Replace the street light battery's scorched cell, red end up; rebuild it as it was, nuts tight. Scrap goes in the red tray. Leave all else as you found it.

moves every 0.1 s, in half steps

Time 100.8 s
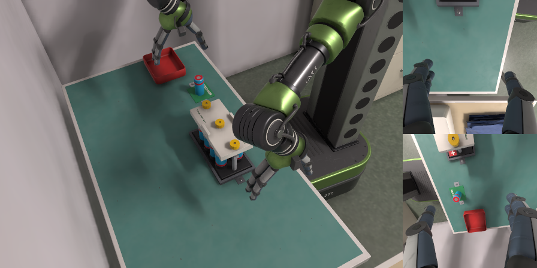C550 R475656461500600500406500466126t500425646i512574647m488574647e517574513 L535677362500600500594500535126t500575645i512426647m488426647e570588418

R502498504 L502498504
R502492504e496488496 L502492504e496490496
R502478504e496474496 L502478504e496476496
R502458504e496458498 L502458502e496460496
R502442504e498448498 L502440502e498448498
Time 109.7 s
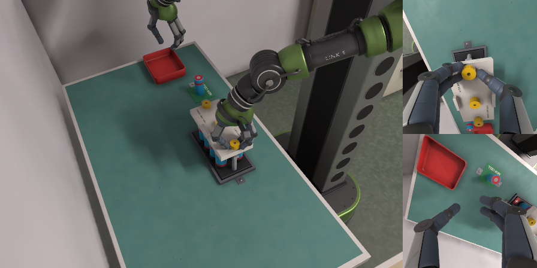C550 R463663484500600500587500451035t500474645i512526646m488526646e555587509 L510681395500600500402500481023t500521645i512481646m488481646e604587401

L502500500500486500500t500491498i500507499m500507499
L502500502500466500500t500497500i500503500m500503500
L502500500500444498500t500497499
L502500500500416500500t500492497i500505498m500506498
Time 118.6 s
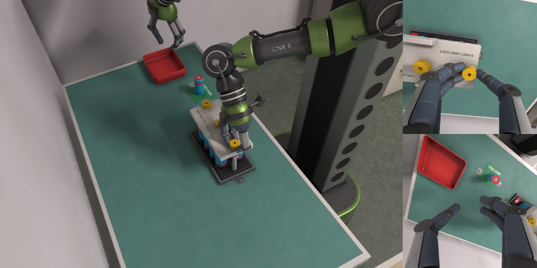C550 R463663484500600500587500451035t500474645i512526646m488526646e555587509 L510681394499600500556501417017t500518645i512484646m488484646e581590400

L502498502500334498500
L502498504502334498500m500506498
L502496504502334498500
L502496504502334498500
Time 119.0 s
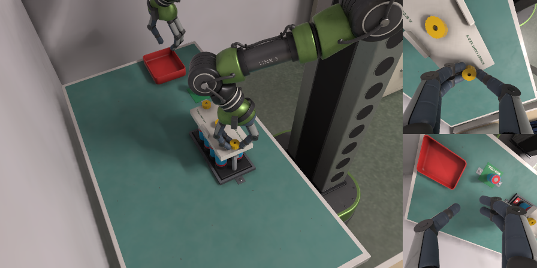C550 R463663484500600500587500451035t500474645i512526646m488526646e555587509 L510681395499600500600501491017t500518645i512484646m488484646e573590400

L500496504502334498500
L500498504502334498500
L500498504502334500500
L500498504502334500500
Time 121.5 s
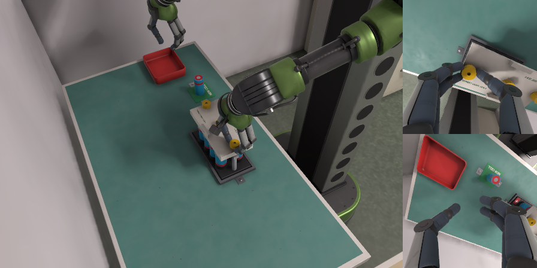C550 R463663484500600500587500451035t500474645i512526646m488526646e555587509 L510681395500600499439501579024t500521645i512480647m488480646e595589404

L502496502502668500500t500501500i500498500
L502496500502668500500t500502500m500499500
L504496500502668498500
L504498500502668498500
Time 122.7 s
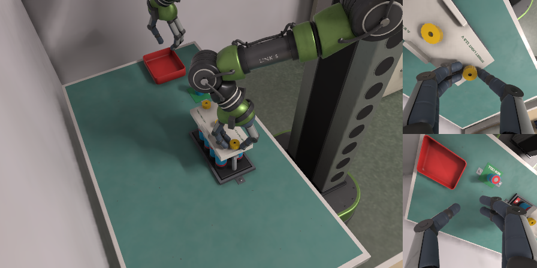C550 R463663484500600500587500451035t500474645i512526646m488526646e555587509 L510681395499600501590502456028t500523645i512478647m488478646e574590400

L502498498498668498500
L502498498498668500500
L502498498498668500500
L502498500498668502500
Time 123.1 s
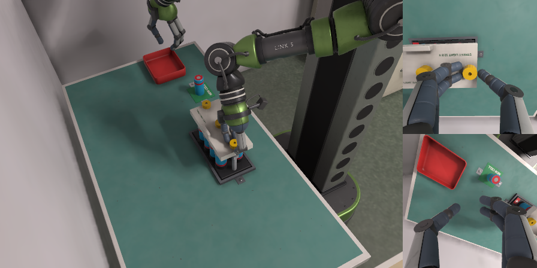C550 R463663484500600500587500451035t500474645i512526646m488526646e555587509 L510681394500600501521501402028t500523645i512478647m488478646e584590400

L502498500498668502500
L502498500498666502500
L502498500498652502500
L500498500498630504500
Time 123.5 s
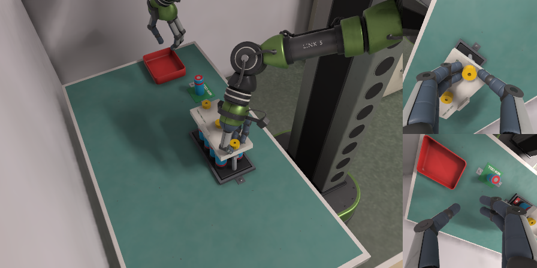C550 R463663484500600500587500451035t500474645i512526646m488526646e555587509 L510681394501600501446501416028t500523645i512478647m488478646e598589398

L498496500500588504500
hold
L498498500500520504500
hold
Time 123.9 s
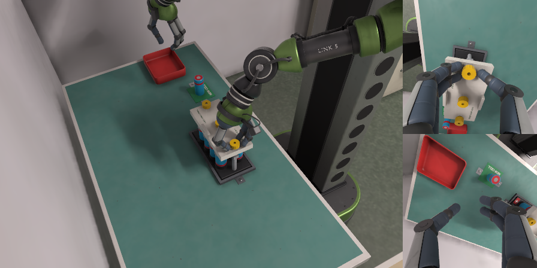C550 R463663484500600500587500451035t500474645i512526646m488526646e555587509 L510680394500600500413500450028t500523645i512478647m488478646e603588399

hold
L502500500
Lt500497500i500505500m500504500
L502500500500498500500t500496500m500505500
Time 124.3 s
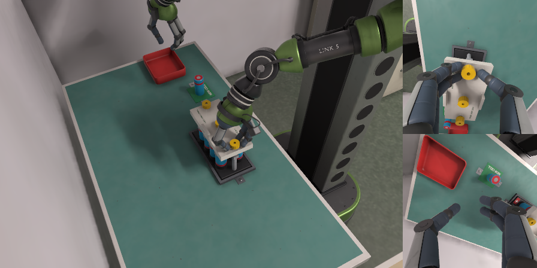C550 R463663484500600500587500451035t500474645i512526646m488526646e555587509 L509680394499600500413499451025t500522645i512480647m488480647e603588399

L502500500500496498500t500496500i500506500
L500500500500490498500t500496500i500505500m500505500
L500498500500484500500t500500501i500502499m500501500
L500498500500464500500t500496499i500504498m500503499
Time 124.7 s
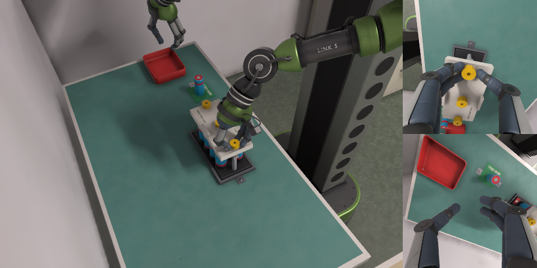C550 R463663484500600500587500451035t500474645i512526646m488526646e555587509 L510680394500600500416500446020t500519646i512482647m488482647e602588399

L502500500500440500500t500492497i500507497m500506498
L502500500500404500500t500490496i500508497m500508497
L502500500500372500500
L502498500500350500500t500490496i500508497m500508497
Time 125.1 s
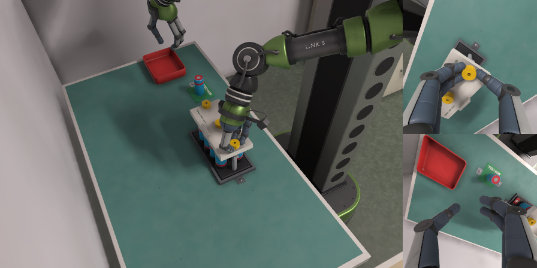C550 R463663484500600500587500451035t500474645i512526646m488526646e555587509 L510681394500600501452501412017t500518645i512484646m488484646e597589398

L502498500498338500500i500508498
L502498502498334498500
L504496502498334498500
L504496502498334498500
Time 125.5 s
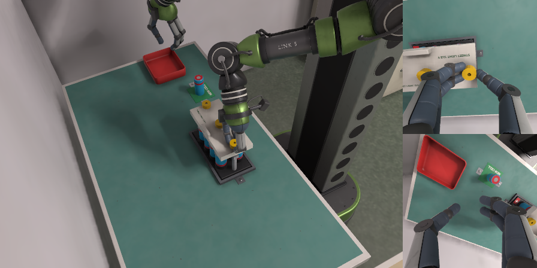C550 R463663484500600500587500451035t500474645i512526646m488526646e555587509 L510680394499600501526501403017t500518645i512484646m488484646e584590400

L502498502500334498500
L502498502500334496500
L502498504502334496500
L502496504502334498500
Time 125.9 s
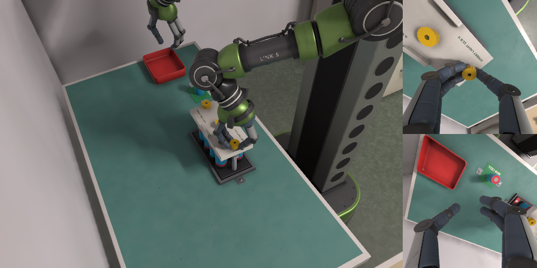C550 R463663484500600500587500451035t500474645i512526646m488526646e555587509 L510680394499600500591501459017t500518645i512484646m488484646e574590400

L502498504502334498500
L502498504502334498500
L500498504502334498500
L500498504502334498500
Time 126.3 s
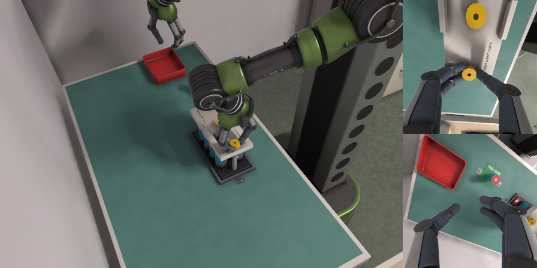C550 R463663484500600500587500451035t500474645i512526646m488526646e555587509 L510680395499600499584501554016t500518645i512484646m488484646e573590399

L500498504502334500500
L500498504502334500500
L500498504502334500500
L498498502502334500500
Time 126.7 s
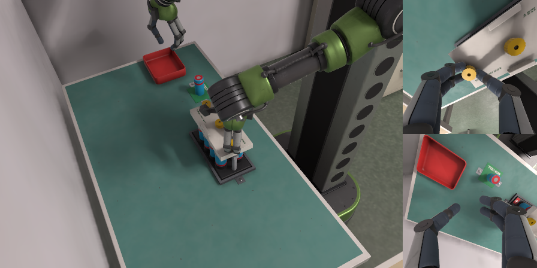C550 R463663484500600500587500451035t500474645i512526646m488526646e555587509 L510680395500600499512501599016t500518645i512484646m488484646e582590400

L498498502502334500500
L498498502500334500500t500492497i500506498m500506498
L500498502500338502500t500491497i500507498m500507498
L500498500500352502500t500490497m500508498
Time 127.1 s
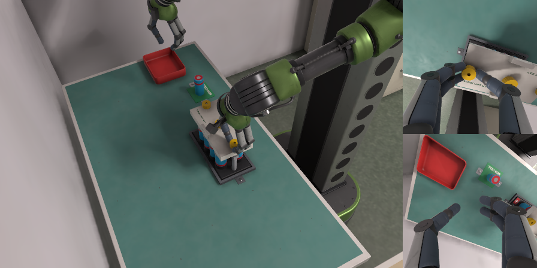C550 R463663484500600500587500451035t500474645i512526646m488526646e555587509 L510680395502600499431502573017t500517644i512484647m488484646e595589404

L500498500502374504500t500491497m500507498
L498498502502414504500i500508497m500508497
L498498502500452504500
hold
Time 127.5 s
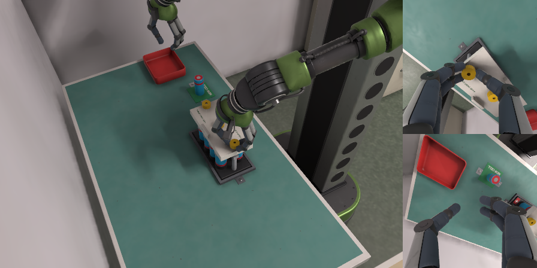C550 R463663484500600500587500451035t500474645i512526646m488526646e555587509 L510680395500600500406500534017t500517645i512483647m488484646e602588404

Lt500491497
hold
hold
L500498502500524500500t500493498i500507498m500506498
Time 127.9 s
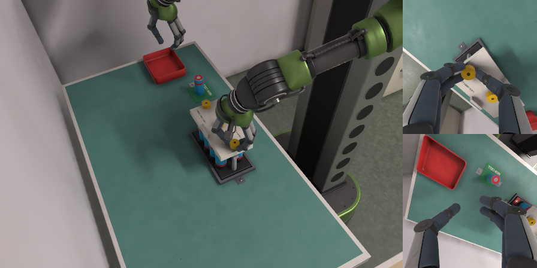C550 R463663484500600500587500451035t500474645i512526646m488526646e555587509 L509680395500600500405500532017t500517645i512483647m488483646e603587404

L502498502500554500500t500498499i500502499m500502499
L502500502500594500500t500501500i500499500m500499500
L502500502500628500500t500502500i500498500m500498500
L502498502500652500500t500503500i500497500m500496500
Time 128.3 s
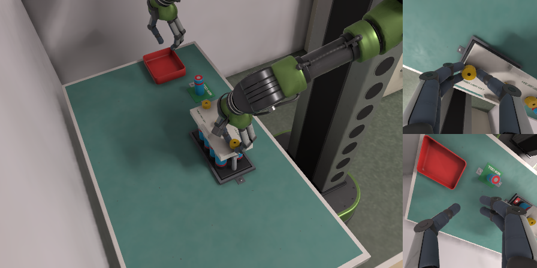C550 R463663484500600500587500451035t500474645i512526646m488526646e555587509 L510680395501600499431501573021t500520645i512481647m488482646e598588405

L502498502502662500500i500497500
L502498502502666500500t500502500m500497500
L502498502504668498500i500498500m500498500
L504498500502668498500t500502500
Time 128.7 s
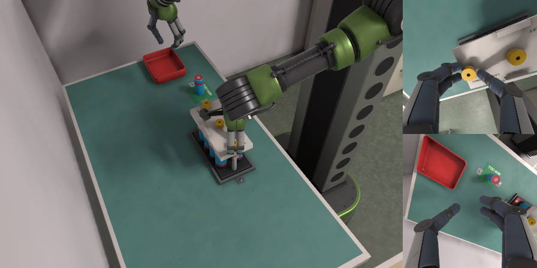C550 R463663484500600500587500451035t500474645i512526646m488526646e555587509 L510680395499600499512501599026t500522645i512478647m488479646e586590401

L504496500502668498500
L504498500500668496500
L504498500500668496500
L504498500500668496500
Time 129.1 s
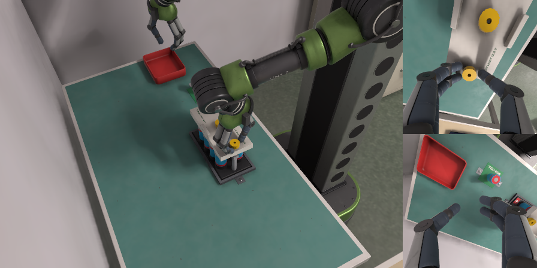C550 R463663484500600500587500451035t500474645i512526646m488526646e555587509 L510680395498600499579502561028t500523645i512478647m488478646e575590399

L504496500500668496500
L504496500500668498500
L502498498500668498500
L502498498498668498500
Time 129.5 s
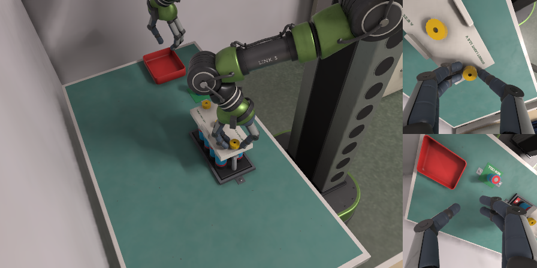C550 R463663484500600500587500451035t500474645i512526646m488526646e555587509 L510680395499600501594501466028t500523645i512478647m488478646e573590400

L502498498498668498500
L502498498498668500500
L502498498498668500500
L502498498498668500500
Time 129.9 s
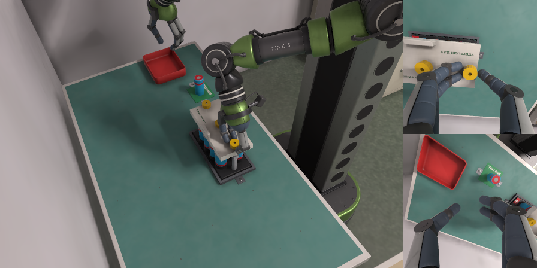C550 R463663484500600500587500451035t500474645i512526646m488526646e555587509 L510680395500600501543501410028t500523645i512478647m488478646e581590400

L502498500498668500500
L502498500498670500500
L502498500498666502500
L500498500500652502500
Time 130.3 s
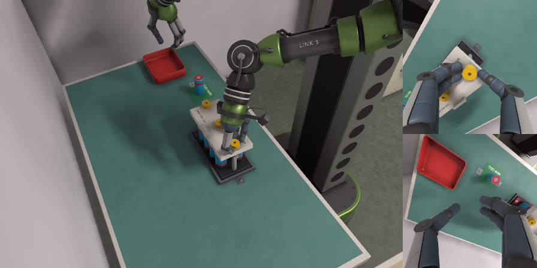C550 R463663484500600500587500451035t500474645i512526646m488526646e555587509 L510680395501600501446501416028t500523645i512478647m488478646e595589398

L500498500500630504500
L498498500500588504500
hold
hold
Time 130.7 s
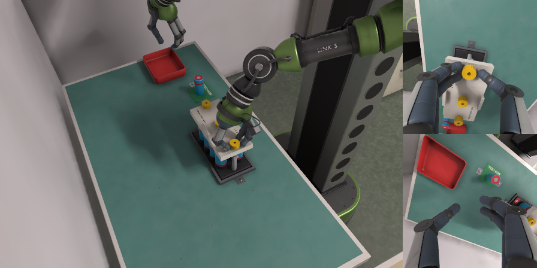C550 R463663484500600500587500451035t500474645i512526646m488526646e555587509 L510680395501600500414501449028t500523645i512478647m488478646e602588399

L500498500500506502500
hold
hold
L502500500500498500500t500497500i500505499m500504500
L502500500500496500500t500496500i500506499
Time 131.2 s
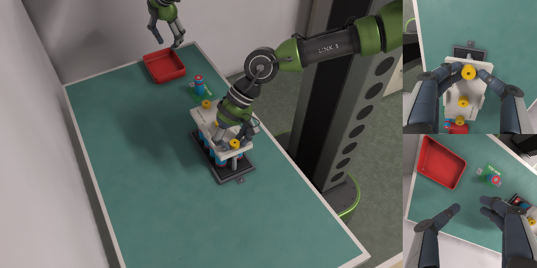C550 R463663484500600500587500451035t500474645i512526646m488526646e555587509 L509680395500600500413500451027t500523645i512479647m488479646e603588399

L502500500500490500500i500505500m500504501
L500500500500484500500t500496500i500504500m500504500
L500500500500464500500t500496500i500499500m500504500
L502500500500440500500t500501500i500501499m500502499
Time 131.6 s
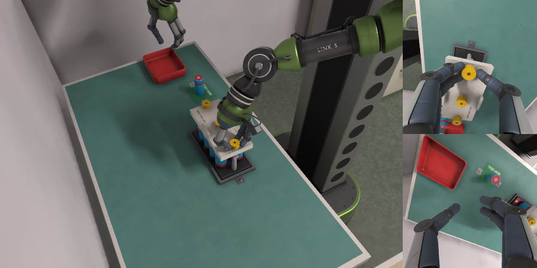C550 R463663484500600500587500451035t500474645i512526646m488526646e555587509 L510680395500600500417500444019t500519645i512482647m488483647e602588398

L502500500500404500500t500497499i500504499m500504499
L502500500500372500500t500493497i500508498m500507497
L502498498500350500500i500506498m500505498
L502498498498338500500i500505499
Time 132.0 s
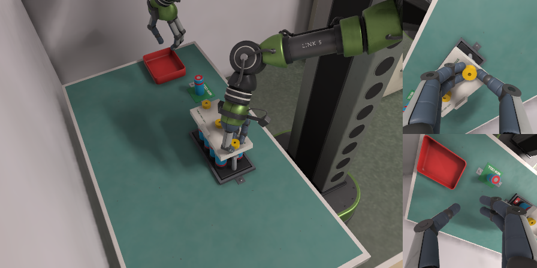C550 R463663484500600500587500451035t500474645i512526646m488526646e555587509 L510680395500600501461501408017t500519645i512484646m488485646e594589398

L504498500498336500500t500492498m500505499
L504498500498334498500t500491497i500507498m500506498
L504498502498334498500t500490497m500507498
L504498502500334496500
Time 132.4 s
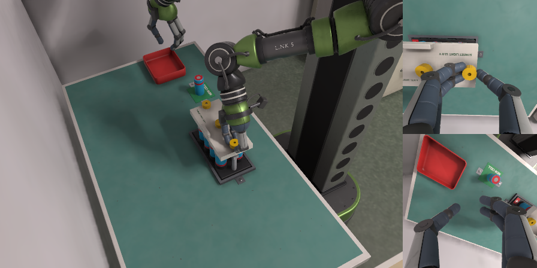C550 R463663484500600500587500451035t500474645i512526646m488526646e555587509 L510680394498600501547501412017t500519645i512484646m488485646e581590400

L504498502500334496500
L504498502502334498500m500506498
L502496504502334498500
L502498504502336498500
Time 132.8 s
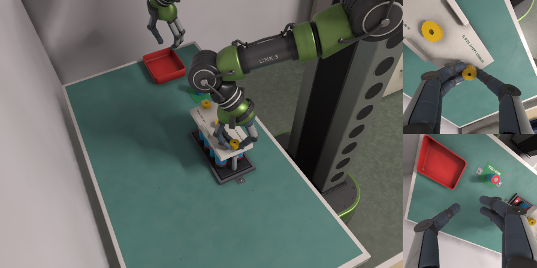C550 R463663484500600500587500451035t500474645i512526646m488526646e555587509 L510680394499600500595501469017t500518645i512484646m488485646e573590400

L502498504502336498500
L500498504502336498500
L500498504502334498500
L500498504502334498500t500491497m500505498
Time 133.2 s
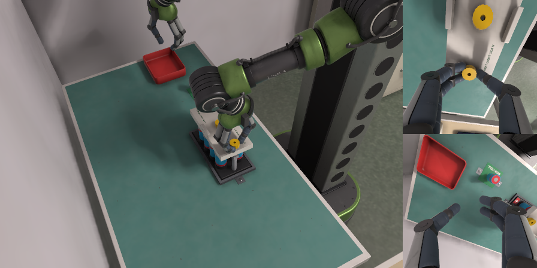C550 R463663484500600500587500451035t500474645i512526646m488526646e555587509 L510680395499600500578501562017t500518645i512484646m488485646e574590399

L498498504502334500500t500490496m500506498
L498498504500334500500t500492497i500506498m500505498
L498498504500332500500t500491497i500507498m500506498
L498498502502334500500t500490497m500507498
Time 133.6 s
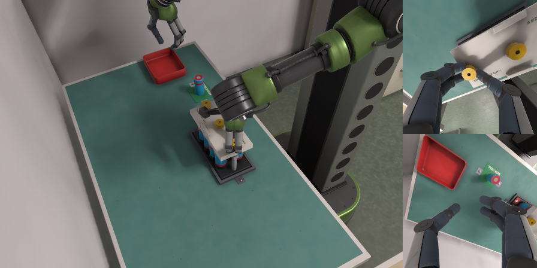C550 R463663484500600500587500451035t500474645i512526646m488526646e555587509 L510680395500600499501501600017t500518645i512484646m488484646e585590401

L498498502502334502500
L498498500502338502500t500491497i500508497
L498498500500352502500t500494498i500506498m500505499
L498498500500372504500
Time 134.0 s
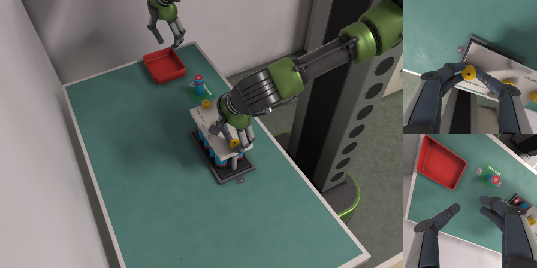C550 R463663484500600500587500451035t500474645i512526646m488526646e555587509 L510680395502600500425501566017t500518645i512484647m488484647e598588405

L498498500500412504500
Lm500505498
hold
hold
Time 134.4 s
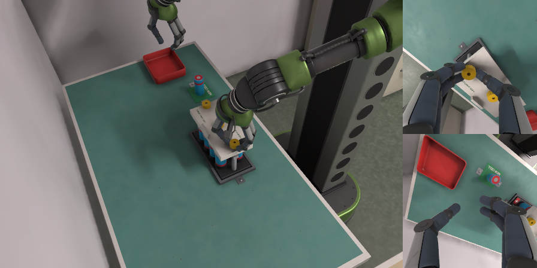C550 R463663484500600500587500451035t500474645i512526646m488526646e555587509 L510680395500600500406500533017t500518645i512483647m488484647e602588404

hold
Lm500506498
L500498502500504502500t500494498i500506498m500505498
L500498502500524500500t500498499i500502499m500502499
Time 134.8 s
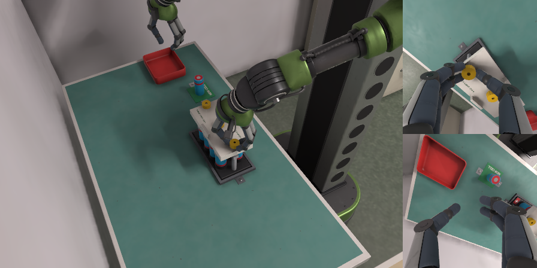C550 R463663484500600500587500451035t500474645i512526646m488526646e555587509 L510680395500600500406500534017t500518645i512483647m488484646e603587404

L500498502500552500500t500501500i500499500m500499500
L502500500500592500500t500502500i500498500m500498500
L502500502500626500500t500504500i500497500m500496500
L502500502502650500500i500497500
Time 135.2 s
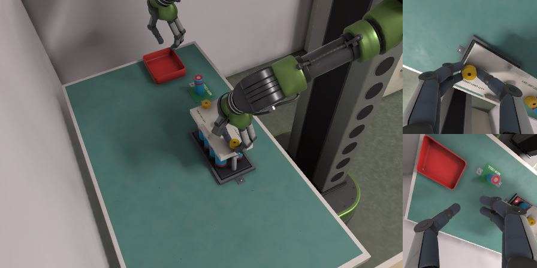C550 R463663484500600500587500451035t500474645i512526646m488526646e555587509 L510680395501600499432501573023t500521645i512480647m488481647e598588405

L500498502502662500500
L502496502504666500500i500498500m500498500
L502496502502668500500m500498500
L504498500502668498500
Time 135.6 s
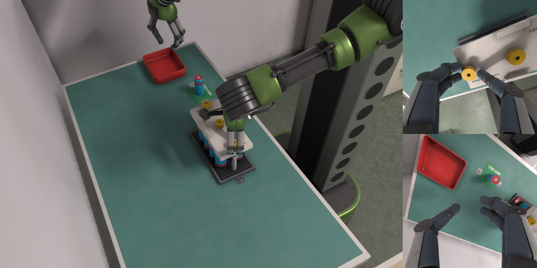C550 R463663484500600500587500451035t500474645i512526646m488526646e555587509 L510680395499600499513501599027t500522645i512478647m488478647e586590401

L504498500502668498500t500501501
L504498500500668496500
L504498500500668496500
L504498500500668496500
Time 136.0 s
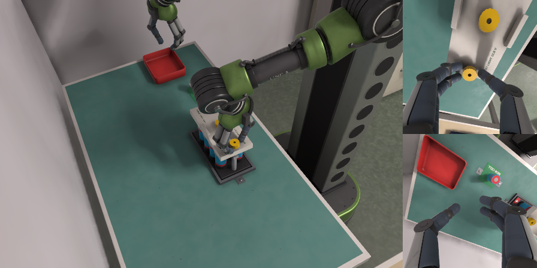C550 R463663484500600500587500451035t500474645i512526646m488526646e555587509 L510680395498600500579501561028t500523646i512478647m488478647e575590399

L504498500500668498500
L504498500500668498500
L504498500498668498500
L504498498498668498500
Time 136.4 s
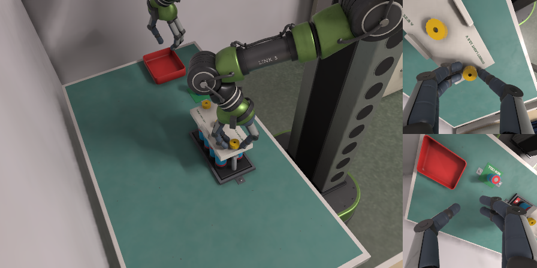C550 R463663484500600500587500451035t500474645i512526646m488526646e555587509 L510680395499600501597501476029t500523646i512478647m488478647e573590400

L502498498498668498500
L502498498498668498500
L502498498498668500500
L502498498498668500500
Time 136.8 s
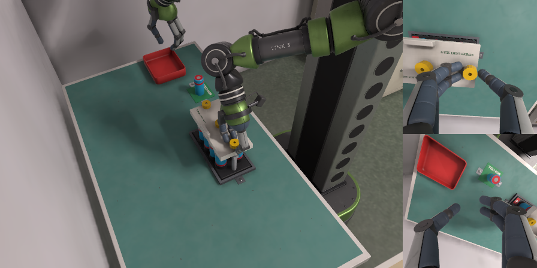C550 R463663484500600500587500451035t500474645i512526646m488526646e555587509 L510680395500600501532501405029t500523646i512478647m488478647e581590400

L502498498498668500500
L502498500498668500500
L502498500500666502500
L500498502500652502500
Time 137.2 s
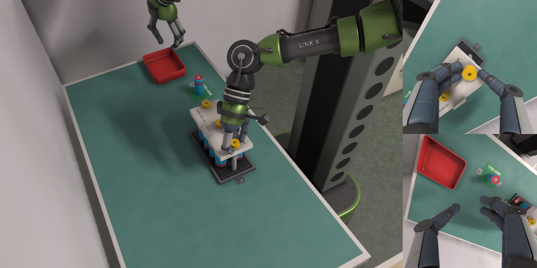C550 R463663484500600500587500451035t500474645i512526646m488526646e555587509 L510680395502600501446502416029t500523646i512478647m488478647e595589398

L498498500500630504500
L498496500498588506500
hold
L500498500500520504500
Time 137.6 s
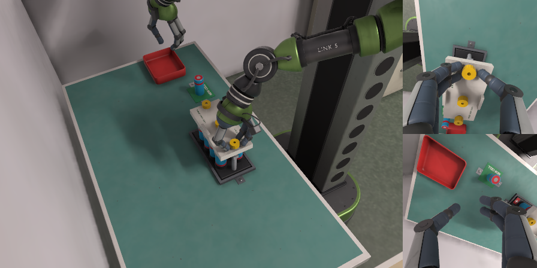C550 R463663484500600500587500451035t500474645i512526646m488526646e555587509 L510680395500600500414500449029t500523646i512478647m488478647e602588399

hold
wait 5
L502500500
L504500500
hold
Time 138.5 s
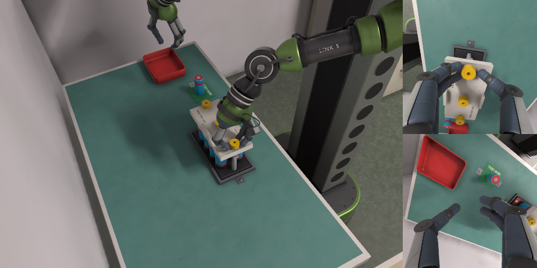C550 R463663484500600500587500451035t500474645i512526646m488526646e555587509 L509680395499600500413500451029t500523646i512478647m488478647e603587399

hold
hold
L502498500500498498500t500495500i500505500m500504500
L502498500500496498500t500494500m500505500
L500498500500490500500t500494500i500505500m500505500
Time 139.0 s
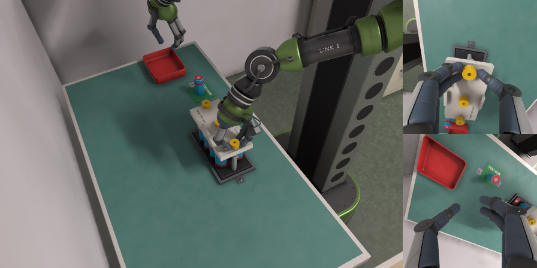C550 R463663484500600500587500451035t500474645i512526646m488526646e555587509 L510680394500600500413500450022t500520646i512481647m488480647e603587399

L500500500500484500500t500499500i500505500m500505500
L502500500500464500500t500497498i500502499m500501499
L502500500500440500500t500493497i500504498m500503498
L502500500500404500500t500488495i500506497m500506497
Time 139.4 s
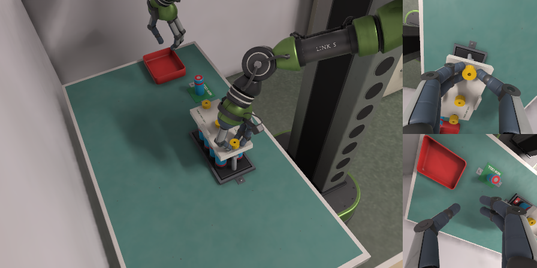C550 R463663484500600500587500451035t500474645i512526646m488526646e555587509 L510680394500600501422500438019t500519645i512484646m488483646e601588398

L504500500498372500500i500506498
L504498500498350500500
L504498500498338500500
L504496500498334498500
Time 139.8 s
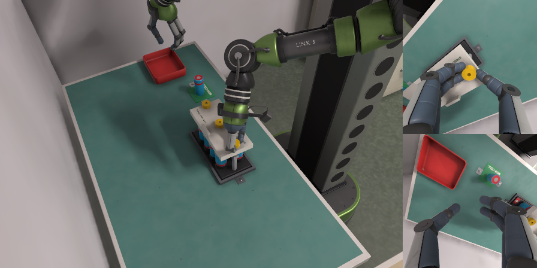C550 R463663484500600500587500451035t500474645i512526646m488526646e555587509 L510680394499600501482501402017t500518645i512484646m488483645e591589398

L504496502498334498500t500490497i500506498
L504496502498334496500
L504498502500334496500
L504498504500334498500
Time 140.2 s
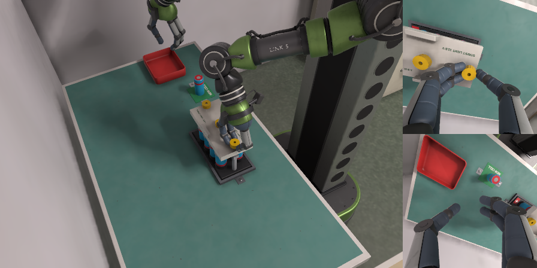C550 R463663484500600500587500451035t500474645i512526646m488526646e555587509 L510680394499600500565501424017t500518645i512484646m488483645e578590400

L504498504500334498500
L502496504500334498500
L502498504502334498500
L502498504502334498500
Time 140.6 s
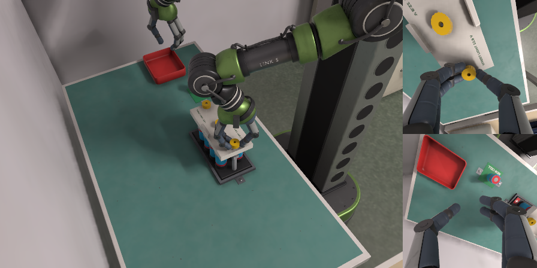C550 R463663484500600500587500451035t500474645i512526646m488526646e555587509 L510680395499600499600501502017t500518645i512484646m488483646e573590400

L502498504502334498500
L500498502502334498500
L500498502502334498500
L500498502502334500500
